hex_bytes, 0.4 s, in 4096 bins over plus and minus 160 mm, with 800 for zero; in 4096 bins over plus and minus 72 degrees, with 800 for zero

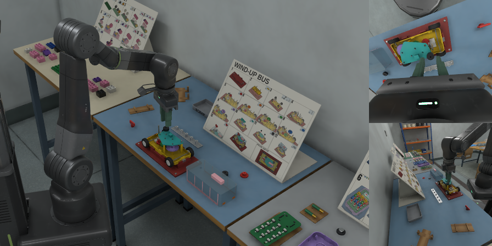R -64 1060 1555, 0 100 0, -45 0 89, 29. Base. Camera 1980, 0 57 82, 100 0 0

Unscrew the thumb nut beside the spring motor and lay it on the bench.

7F47FE9457FC7FDA77BC6800800800
